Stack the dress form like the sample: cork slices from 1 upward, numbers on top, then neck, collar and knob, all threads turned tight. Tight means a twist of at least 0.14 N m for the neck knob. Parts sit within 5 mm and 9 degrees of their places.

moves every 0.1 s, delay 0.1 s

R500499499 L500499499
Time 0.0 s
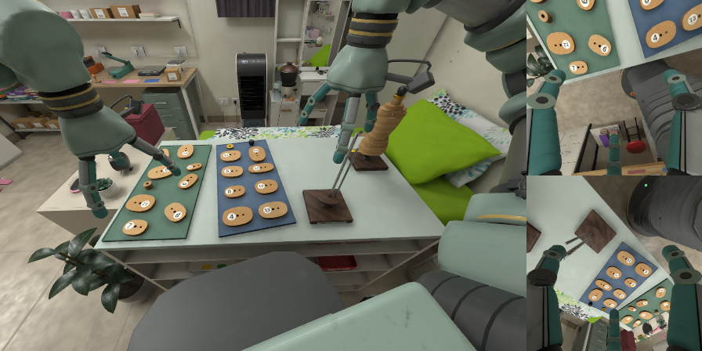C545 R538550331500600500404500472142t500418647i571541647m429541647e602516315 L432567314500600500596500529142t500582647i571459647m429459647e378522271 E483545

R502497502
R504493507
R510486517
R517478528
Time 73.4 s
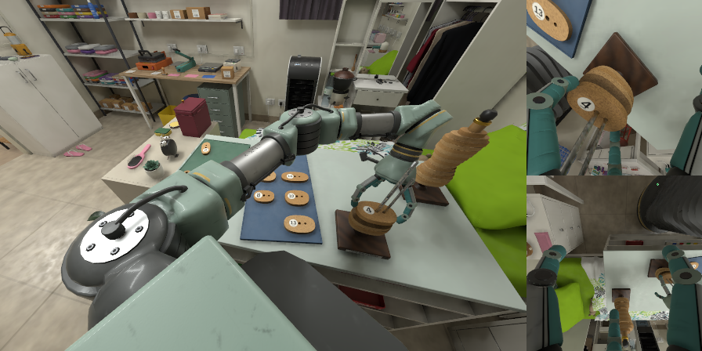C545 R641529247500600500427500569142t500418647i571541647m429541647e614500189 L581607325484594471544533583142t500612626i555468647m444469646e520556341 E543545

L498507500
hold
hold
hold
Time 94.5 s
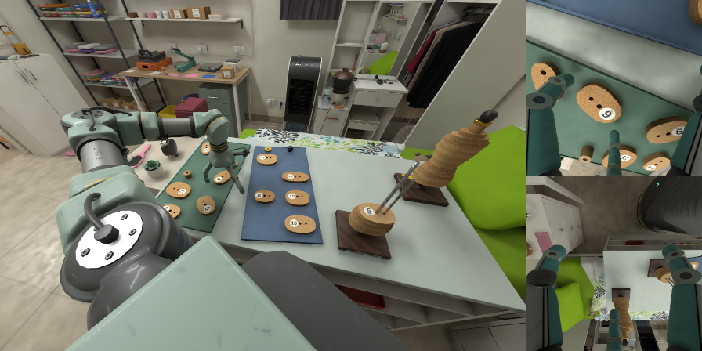C545 R642529247500600500427500569142t500418647i571541647m429541647e615500189 L462629375499600501566501425142t500612626i561465647m438465646e403555339 E543545

hold
hold
hold
Li485508501m515508501
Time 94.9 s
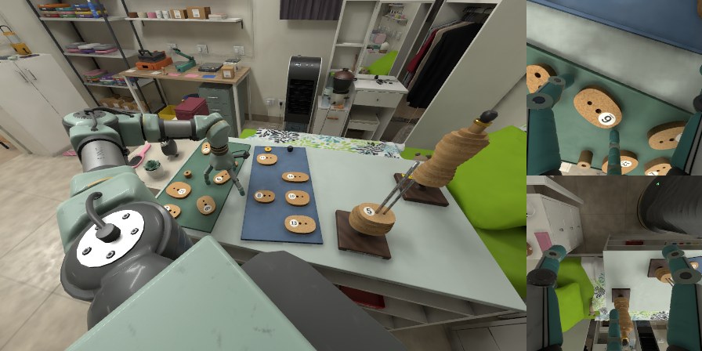C545 R642529247500600500427500569142t500418647i571541647m429541647e615500189 L462631375499600502566502425142t500612626i561465647m438465646e403555339 E543545

Lm516509501
Li486508501m515508501
Li491506499m510505499
Li492505498m507504499
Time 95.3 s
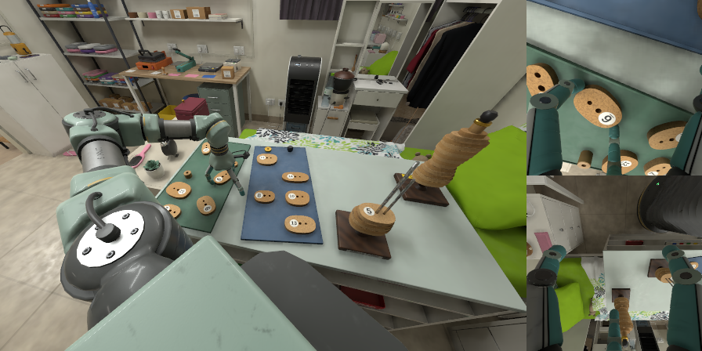C545 R642529247500600500427500569142t500418647i571541647m429541647e615500189 L462631375499600502566502425132t500612626i548473648m452473647e403555339 E543545

Li490504498m511506498
Li488503498m515506498
Li484503497m518506497
Li480502497m522504497
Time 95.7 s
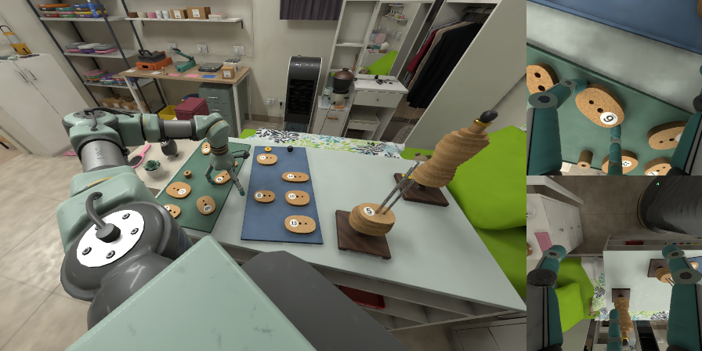C545 R642529247500600500427500569142t500418647i571541647m429541647e615500189 L462631375499600502566502425128t500612626i547476646m454477646e403555339 E543545

Li476502497m524502497
Li475500497m525499498
hold
hold
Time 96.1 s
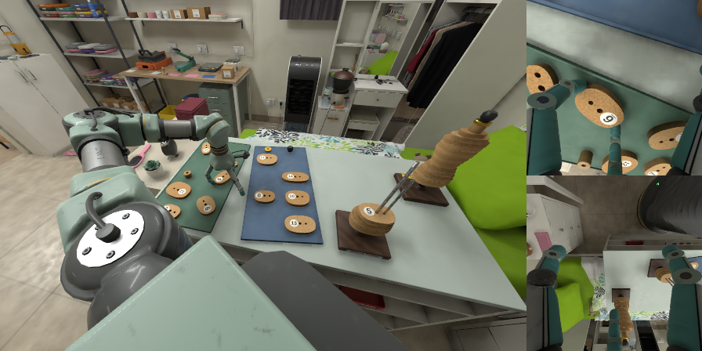C545 R642529247500600500427500569142t500418647i571541647m429541647e615500189 L462631375499600502566502425128t500612626i546474646m454475646e403555339 E543545

L500492499
L501484498
L505470497
L510458493500501500500
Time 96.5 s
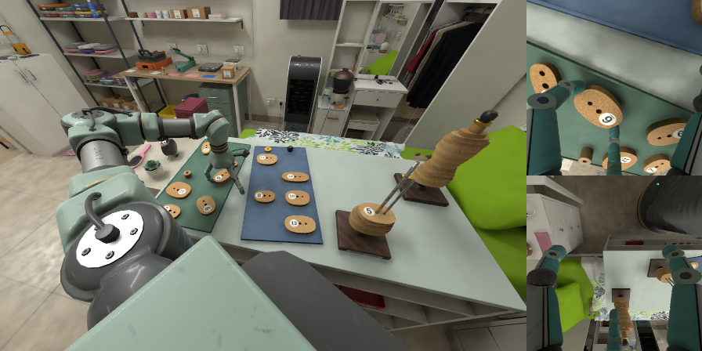C545 R642529247500600500427500569142t500418647i571541647m429541647e615500189 L462628374499600502566502425129t500612626i546473646m454473647e403555339 E543545

L521447487500503500500
L533442481500507500500
L545443475500511500500
L551447471500515501500e537479526
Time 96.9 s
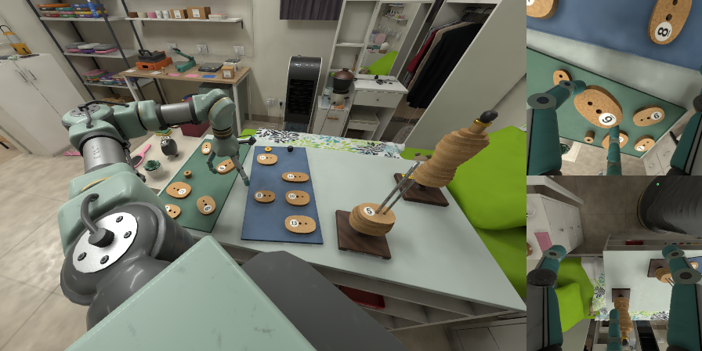C545 R642529247500600500427500569142t500418647i571541647m429541647e616500189 L470610370500600502562502422129t500612626i546473646m454473647e405553341 E543545

L554451468500517501500e543473527
L556453467500518500500e550472527
L556455467499518500500e552470524
L557456467499519500500e558470522
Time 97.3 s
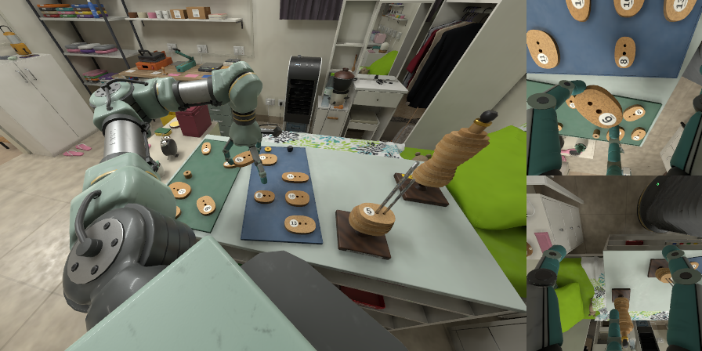C545 R642529247500600500427500569142t500418647i571541647m429541647e615500189 L490593359499600503544503410129t500612626i546473646m454473647e418545350 E543545

L557456468499519500500e561468518
L557456468500518500500e564467513
L557455468500518499500
L557455468500518499500
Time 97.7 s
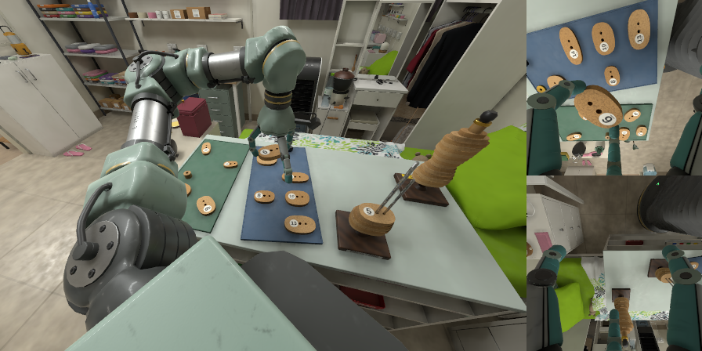C545 R642529247500600500427500569142t500418647i571541647m429541647e615500189 L510577348499600502523502403129t500612626i546473646m454473647e439533356 E543545

L557455468500519499500
L557456468500519500500
L557457468500519500500
L558458468500518500500
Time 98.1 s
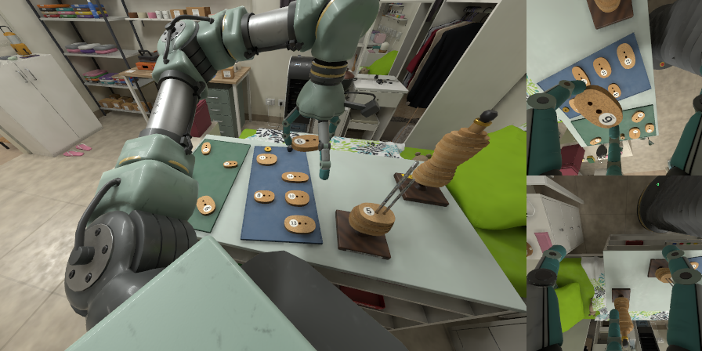C545 R642529247500600500427500569142t500418647i571541647m429541647e615500189 L531562337500600502500502400129t500612626i546473646m454473647e462520355 E543545

L559461467500518499500
L560465466500518499500
L561473465500517499500
L562481464500515500500
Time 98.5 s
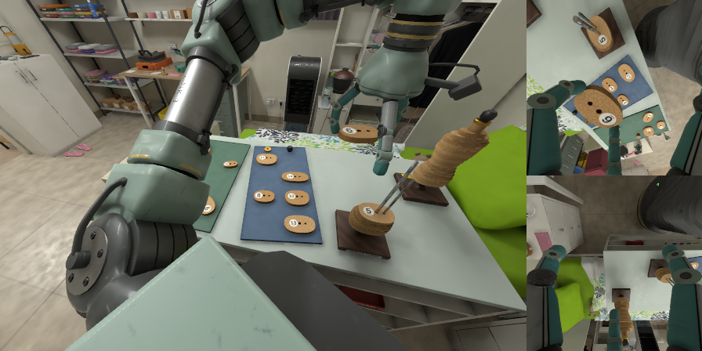C545 R641529247500600500427500569142t500418647i571541647m429541647e615500189 L552548325500600502477502403129t500612626i546473646m454473647e484508346 E543545

L556495467500511500500
L547505472500507499500
L532511481
L519510489
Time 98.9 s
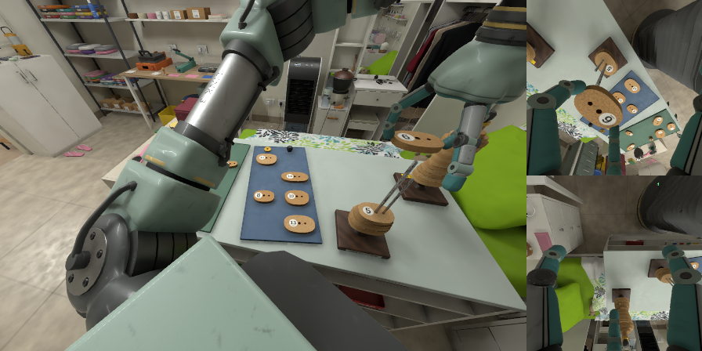C545 R641529247500600500427500569142t500418647i571541647m429541647e614500189 L572547314500600502465502406129t500612626i546473646m454473647e504504334 E543545

L507506495
hold
hold
hold
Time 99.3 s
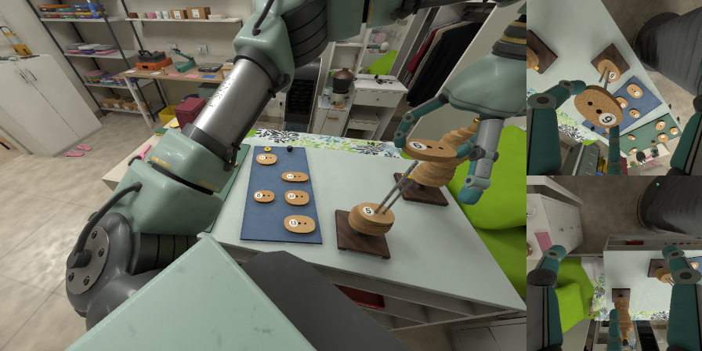C545 R641529247500600500427500569142t500418647i571541647m429541647e614500189 L575549311501600502464502407129t500612626i546473646m454473647e509505332 E543545

hold
L499499500
Le504505501
L498503500502500500500
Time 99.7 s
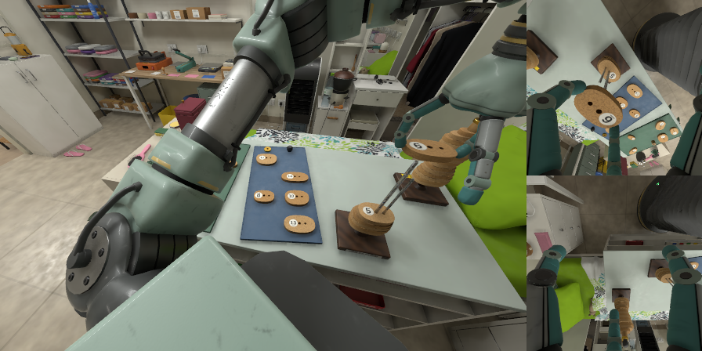C545 R641529247500600500427500569142t500418647i571541647m429541647e614500189 L576549312501600502464502407129t500612626i546473646m454473647e509506332 E543545

L498508500504500501500
L498512500504500501500
L498512500
L498511500
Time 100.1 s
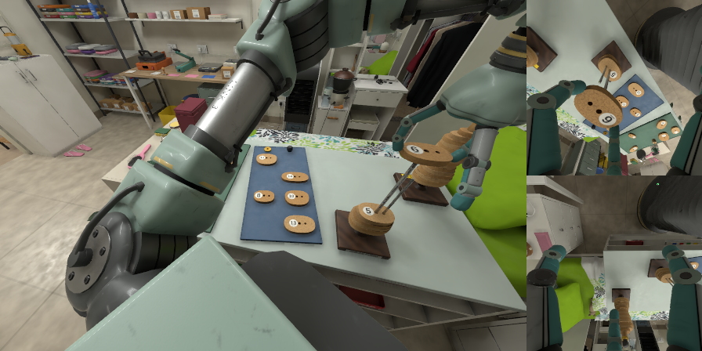C545 R641529247500600500427500569142t500418647i571541647m429541647e615500189 L576553312500600505464505407129t500612626i546473646m454473647e511507332 E543545

L498509500
L498508500
L498506500
hold
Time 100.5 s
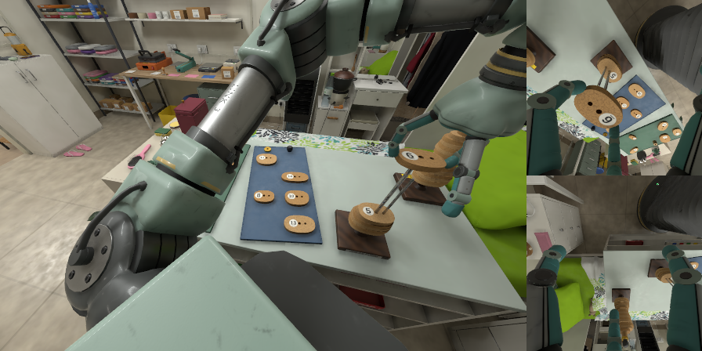C545 R641529247500600500427500569142t500418647i571541647m429541647e615500189 L576556312500600506464505407129t500612626i546473646m454473647e511509334 E543545

hold
L498499500
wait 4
L497499500
L496499500
hold
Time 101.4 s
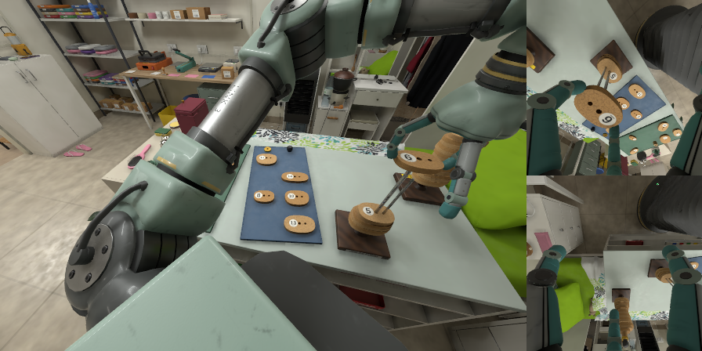C545 R641529247500600500427500569142t500418647i571541647m429541647e614500189 L575557312500600506464505407129t500612626i546473646m454473647e511510334 E543545

hold
L498499500
hold
L498500500
L498505500
L499513500
